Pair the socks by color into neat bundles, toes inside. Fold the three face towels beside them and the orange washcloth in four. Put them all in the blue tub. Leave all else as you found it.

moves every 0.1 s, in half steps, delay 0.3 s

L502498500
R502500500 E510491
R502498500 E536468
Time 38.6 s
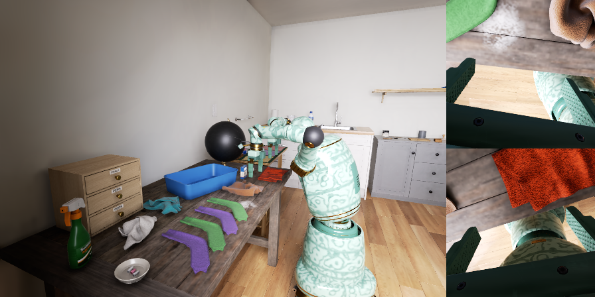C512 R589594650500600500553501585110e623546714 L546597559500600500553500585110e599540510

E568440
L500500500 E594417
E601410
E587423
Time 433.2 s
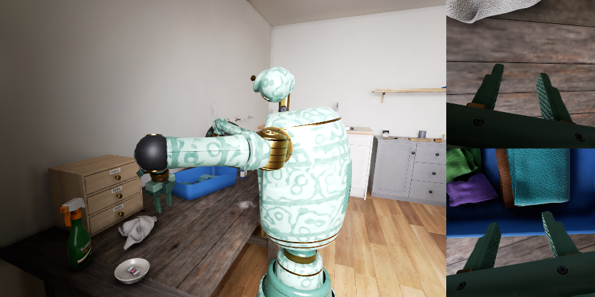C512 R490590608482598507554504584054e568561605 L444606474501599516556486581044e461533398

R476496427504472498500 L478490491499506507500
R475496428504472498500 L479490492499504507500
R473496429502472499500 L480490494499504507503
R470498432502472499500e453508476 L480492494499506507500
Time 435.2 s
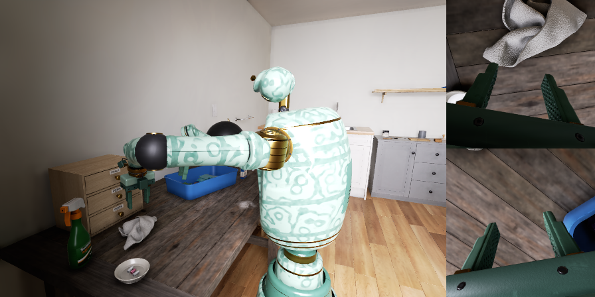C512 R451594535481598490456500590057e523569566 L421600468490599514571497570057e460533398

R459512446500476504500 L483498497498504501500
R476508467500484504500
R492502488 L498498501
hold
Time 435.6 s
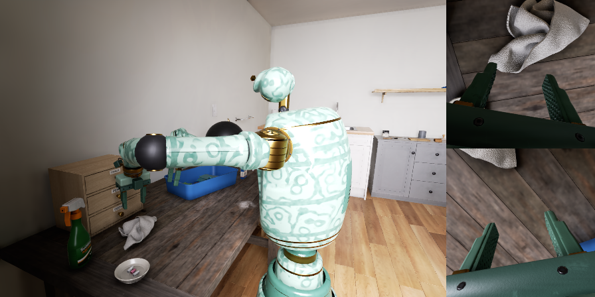C512 R442598523482597486440500580060e517567552 L417600468490599514573498568060e460533400

R501498502
hold
hold
hold
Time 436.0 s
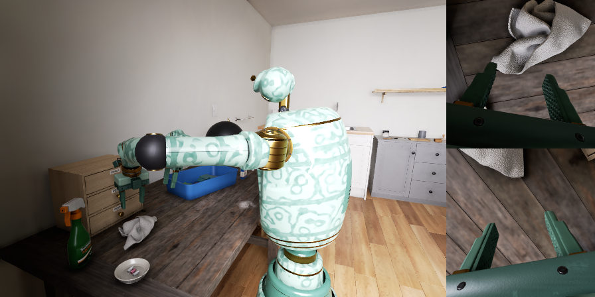C512 R441598521481597485438500579060e517566551 L417600468490599514573498568060e460533400

hold
R504502503499498503497 L496506511509500496497
R505508506497494504496 L491516522515502490495
R504510509495492504500 L489520528519502489500
R504508509496492506496 L490520529519502489500
R506508508498492505500 L489518528519502489500
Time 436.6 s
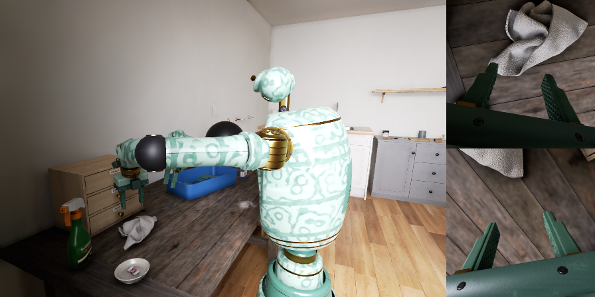C512 R441599522480597484437500577056e518568552 L416601470493598519574492567055e459535401

R506508508498494505497 L489518528519502489496
R505508506495494504500 L490518525517502490500
R506510508495492504497 L491518527517502490496
R504508509496492506500 L489518528519504489500
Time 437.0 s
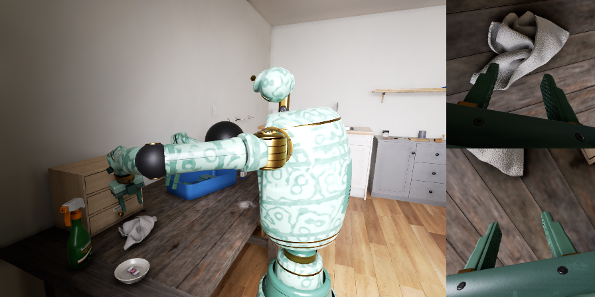C512 R442601524476595481433498574049e520571555 L413606476503594533573476564051e458541405

R503508507496492506500 L489518528519504489500
R506508508498492505500 L489518528519502489500
R505508506497494504500 L490516525517502490500
R504506505497496504500 L493510514510500493500
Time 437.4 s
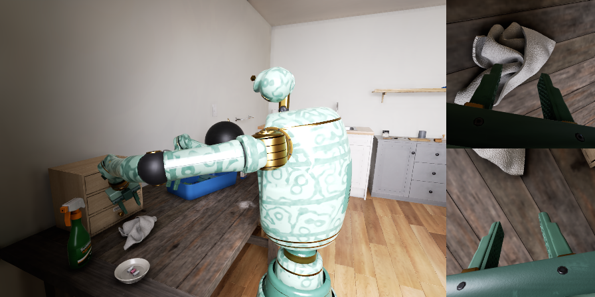C512 R443603526474594476428497570046e523575558 L410610482512589545572461557047e458548412

R503500501498498501497 L500502504504500498497
R502498499500500500500
hold
L499500498
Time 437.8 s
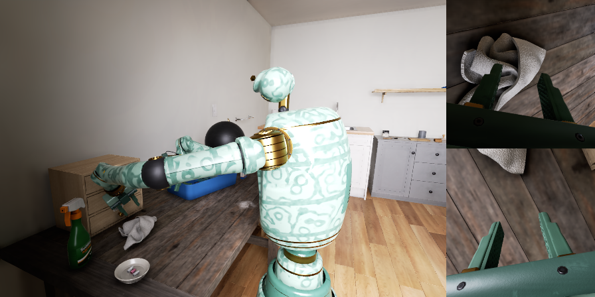C512 R443604527473593474426497567045e525576559 L409613486517584552570453553047e458552417

hold
hold
hold
L502504504501486493497
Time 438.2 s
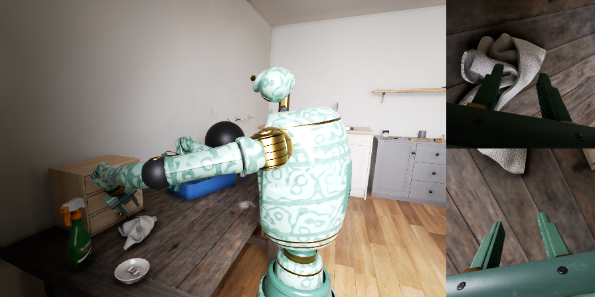C512 R443604527472593474426497568043e525576559 L409613486517584552571453553044e458552417

L501510506501474484500
L499514507502472481500
L499512507503472483495
L498512505503470483500
L500512504502470481497
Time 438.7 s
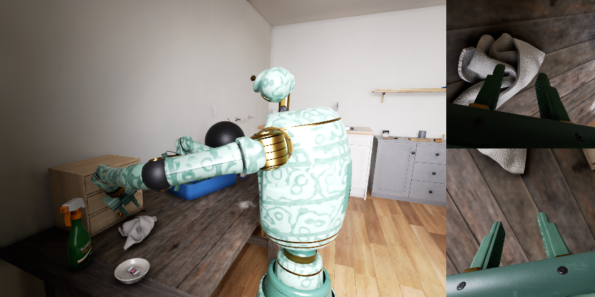C512 R443604527472593474426497568043e525576559 L409614486517582554560448561041e458554417

L499512507502470481500
L499512507501470484500
L499514507501472484500
L500512504503474483500e505522497
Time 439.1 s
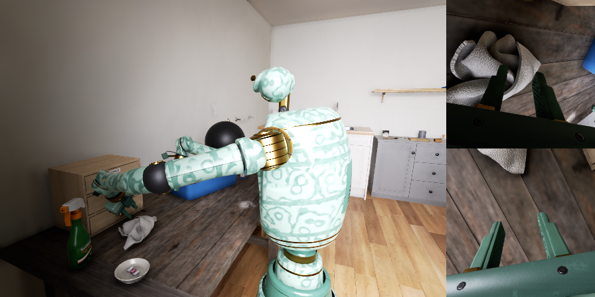C512 R443604527472593474426497568043e525576559 L408617488515579559537440571033e459556417

L500506504502482490500e503520496
L500502500501494497497
hold
hold
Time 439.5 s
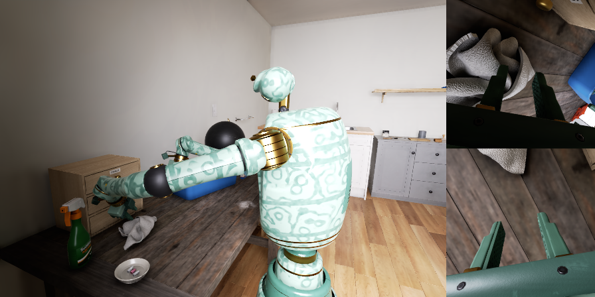C512 R443604527472593474426497568043e525576559 L408620489512577563514436575033e460559416

hold
hold
L503508507
L505516515500500500497
L506522517
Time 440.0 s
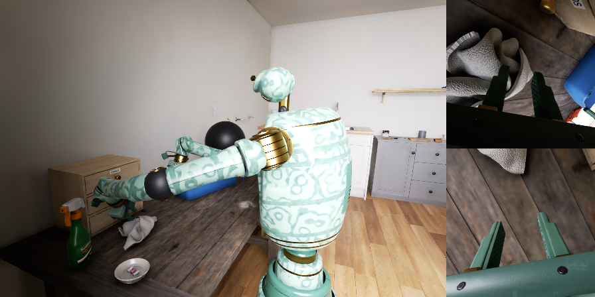C512 R443604527472593474426497568043e525576559 L408620489511576563513436575030e460559416

L505522515
L506520517
L506520517
L506522517
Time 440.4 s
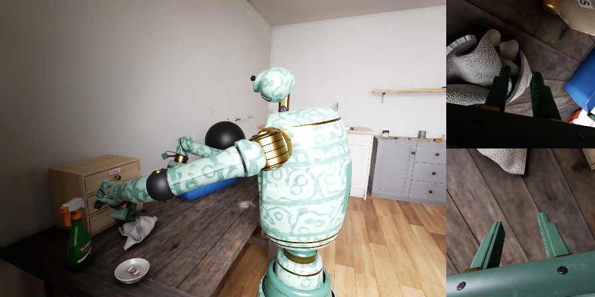C512 R443604527472593474426497568043e525576559 L409625493512576563513436575027e460562420

L505520515
L505512511500500500497
hold
hold
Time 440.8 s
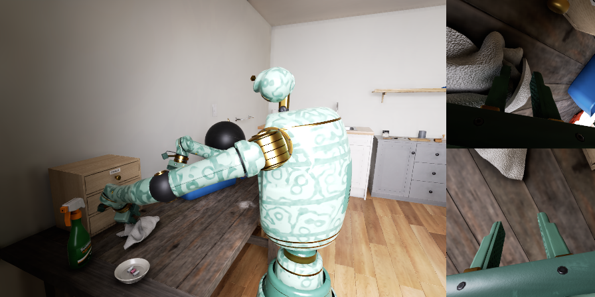C512 R443604527472593474426497568043e525576559 L410629496511576564513435575026e461564424

hold
hold
hold
L501506502500500500495
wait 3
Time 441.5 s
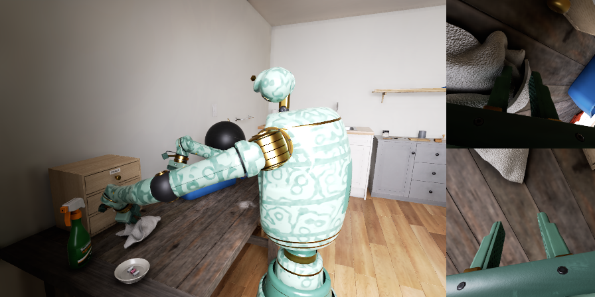C512 R444604527472593474426497568043e525576559 L410629497511576563513436575023e461564424

L503504501500500500496
hold
L503502501500500500497
hold
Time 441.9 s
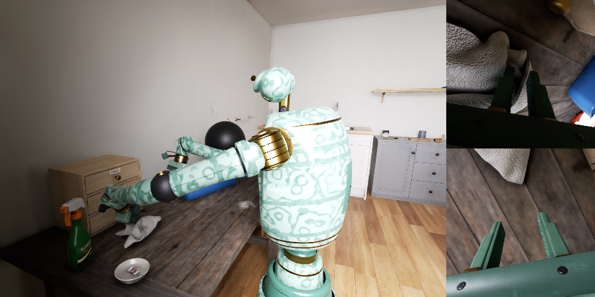C512 R444604527472593474426497568043e525576559 L410630497511576564513435575014e461565424

hold
hold
L502502499500500500497
hold
L503500501500500500503
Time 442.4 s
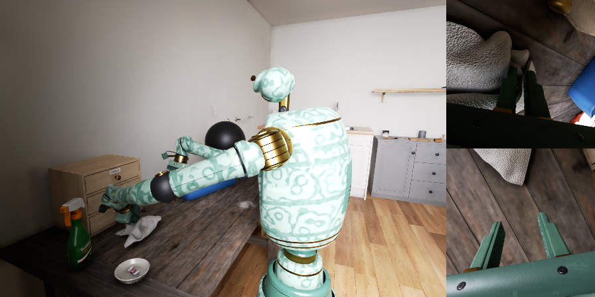C512 R443604527472593474426497568043e525576559 L410630497511576564513435575010e461565424

hold
L500500500500500500497
hold
hold
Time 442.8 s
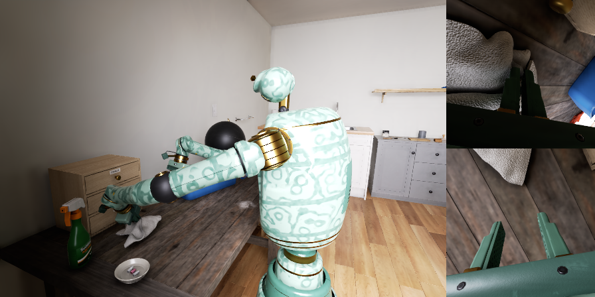C512 R443604527472593474426497568043e525576559 L410630497511576564513435575005e461565424

hold
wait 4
R480514476501504502496
R460530453500506504500
R455536446500508504496
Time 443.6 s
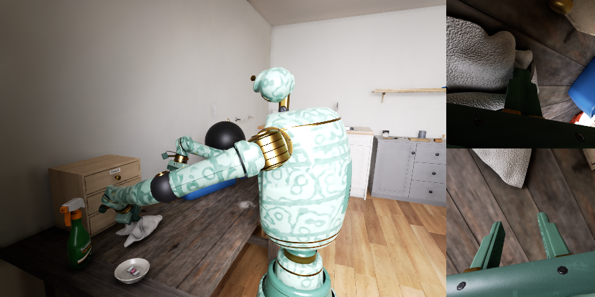C512 R443604527472593474426497568043e525576559 L410630497511576564513435575000e461565424

R459536451503508505500
R467536458501508506496
R473538466501508506500
R477538475500506504496
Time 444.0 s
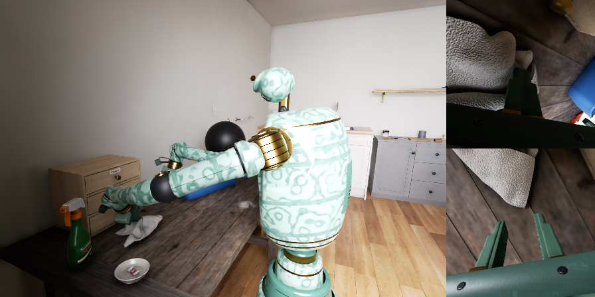C512 R434612517469592476430495571035e520574548 L410630497511576564513435575000e461565424

R482538480
R485538483501500502496
R489538485
R493540490500500500497
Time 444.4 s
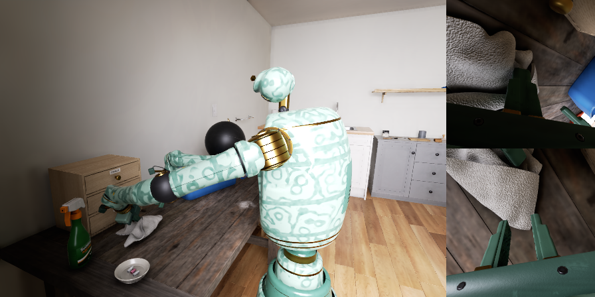C512 R429620511466591478433493574027e518573541 L410630497511576564513435575000e461565424

R495538494
R498522496
hold
hold
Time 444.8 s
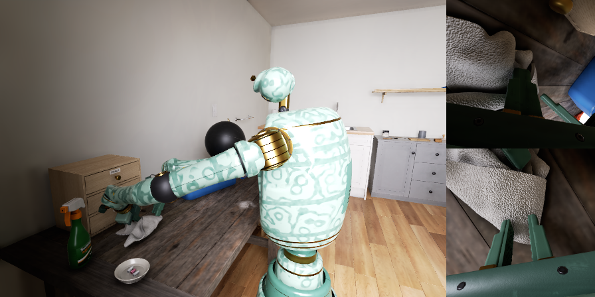C512 R427629508466591477433493574020e516570534 L410630497511576564513435575000e461565424

hold
hold
R500500500 L504496500504500500508
R500502500 L507490501510500498512
R499502498 L507488501514500498500
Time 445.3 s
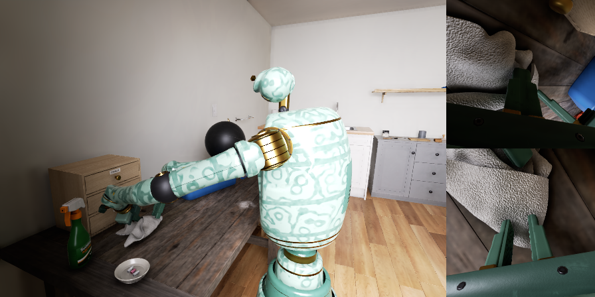C512 R427630508466591478433493574020e516570534 L410630497511576564513435575000e461565424

R499502498 L506490499514500498506
R500502500 L506490499514500498500
R503502501 L508490498514500498506
R503502501 L509488500513500498500e508518485
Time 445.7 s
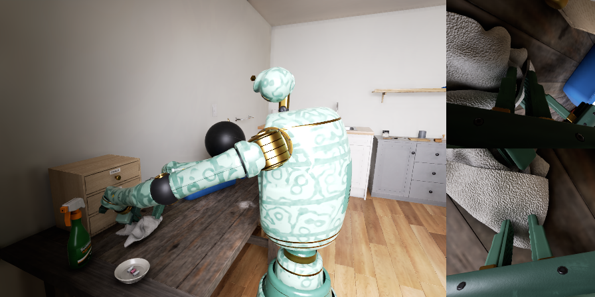C512 R426631508466591478433493574020e516569533 L411628497512571569512430570018e462566421

L506488499513500498500e510518489
R500502500 L504492500508500498500e505510496
hold
hold
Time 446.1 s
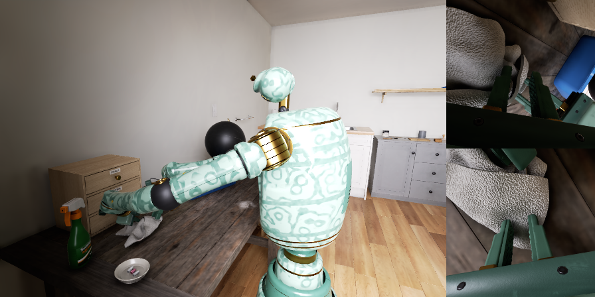C512 R427631508466591478433493574020e516569533 L413626497513564576511423563024e463570418

hold
L504502505
L506504508
L508506512
L508506512
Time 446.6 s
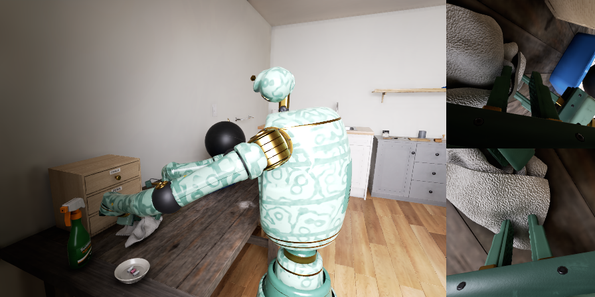C512 R426631508466591478433493574020e516569533 L413626497514562578511421561024e464570418

L506506513
L507504514
L507504514
L507504514
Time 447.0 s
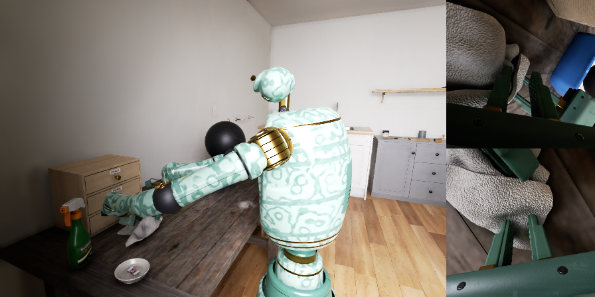C512 R426631508466591478433493574020e516569533 L414627500514562577511421561024e464571419

L504504509
hold
hold
L503498505
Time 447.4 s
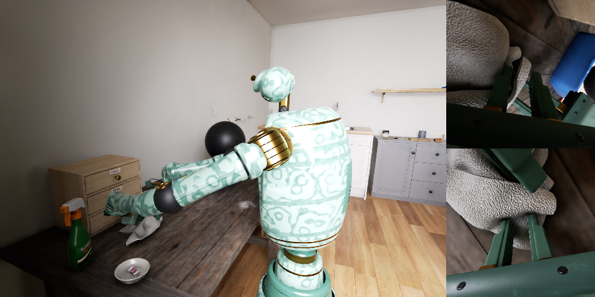C512 R427631508466591478433493574020e516569533 L415628503514562578511421561024e464572421

L502494508
L502492510
L504490509
L503490507
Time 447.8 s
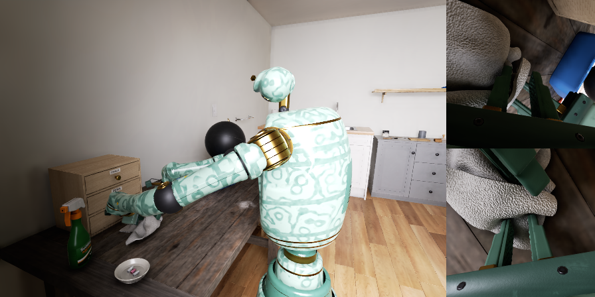C512 R427631508466591478433493574020e516569533 L415627503514562577511421561024e464571421

L501490506
hold
L501496502
hold
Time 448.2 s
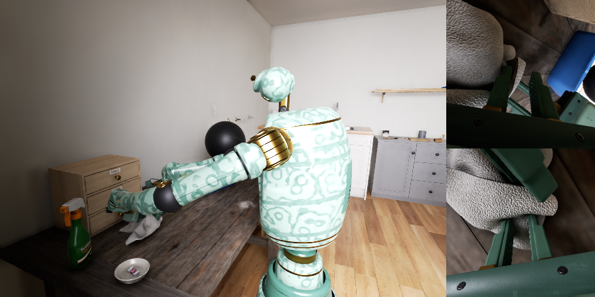C512 R426631508466591478433493574020e516569533 L416626505514562577511421561024e464571421

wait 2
L504502503
L508506503
L509508505
L508510503500500500496
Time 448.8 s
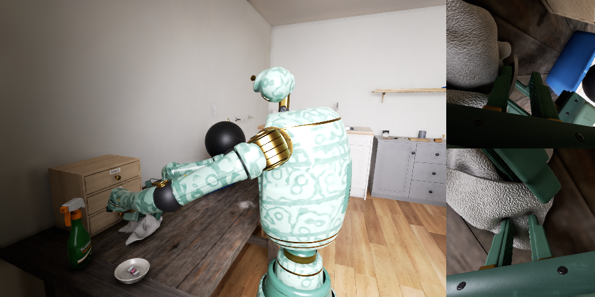C512 R426631508466591478433493574020e516569533 L416625505514562578511421561024e464571421

L505508502
L502504499500500500496
L501504497
L501504497500500500496
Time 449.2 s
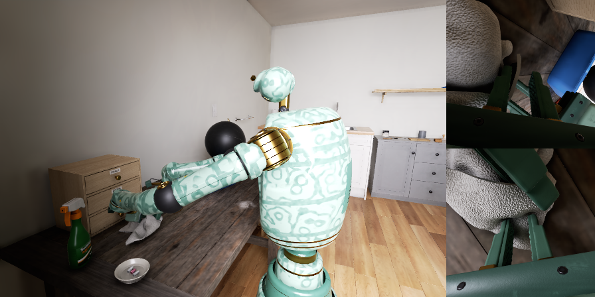C512 R426631508466591478433493574020e516569533 L417628506514562578511421561020e464572421

L501504497
L501504497500500500497
hold
L500500500500500500497
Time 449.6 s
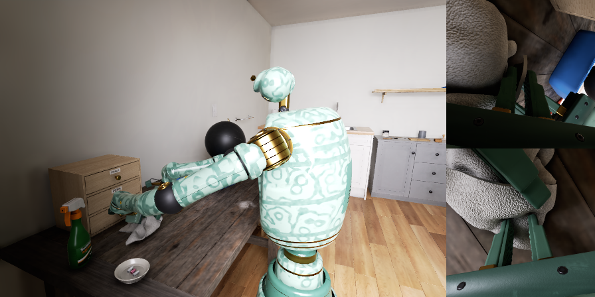C512 R426631508466591478433493574020e516569533 L417628506514562578511421561012e464572421

hold
hold
hold
hold
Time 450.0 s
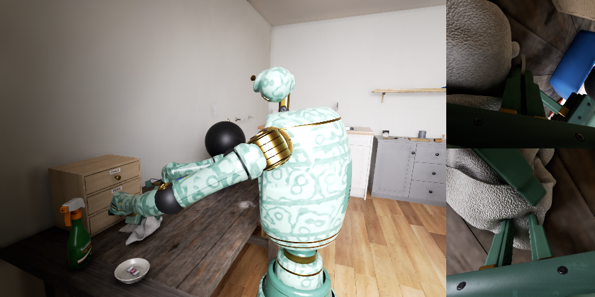C512 R426631508466591478433493574020e516569533 L417629505514562578511421561003e465573422

R513476514498498501503 L501494497
R527454529496494500506 L500490496
R533450537496492500500 L500488496
R534454535496490500504 L501488497
R533458531496490500500 L503488496
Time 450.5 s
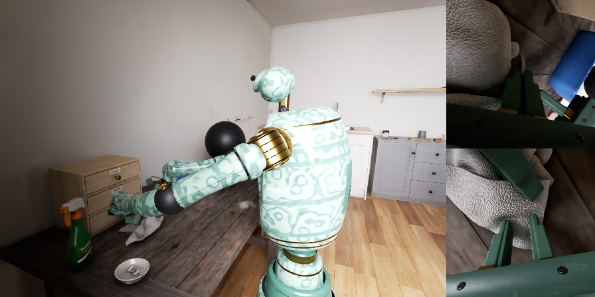C512 R429626511466591476432494573026e519574540 L417628505514562578510421561003e464572421

R532464529496490500500 L504488498501502502500
R531470527497492499500 L505486497500510509500
R532476525498492501500 L508482498501520517500
R534478524498492501500 L511480499501524521500
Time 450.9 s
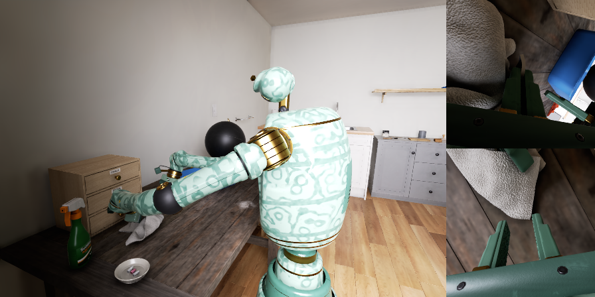C512 R436617518467590471427495568030e524579551 L417626504514562578511421561003e464571419

R535480523500492500500 L513480500502524523500
R534482521500492500500 L519478502500524524500
R534482519498492501503 L521478501500524522500
R535484517498492501500 L521478501501524521500
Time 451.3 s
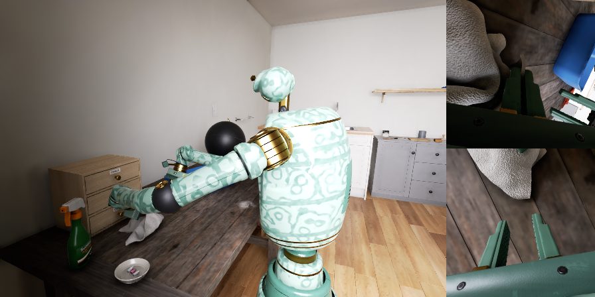C512 R443612524468589469423495564030e528583558 L419622504517563575532424556003e463570417

R535486517500492500500 L524478504501524521500
R534486515500492500500 L526480503501524521500e496486487
R534488515499492503500 L525480501501524521500
R533490513499492503500 L525484501501524521500
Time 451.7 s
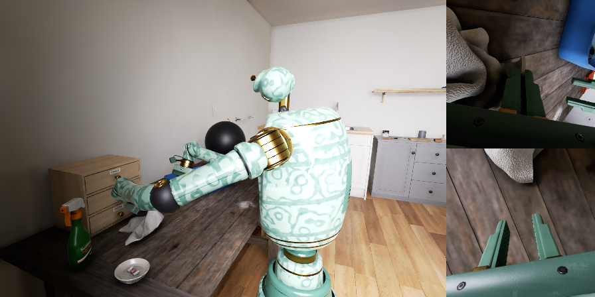C512 R450609528469589466420494560033e533585564 L424618505520566572554431548003e463568415

R532492511500492500500 L526486503501524521500
R529492510500494500500 L528488502502522523500
R528494511498496501500 L528488502504522522500
R528494511497496499500 L529490501504524522500
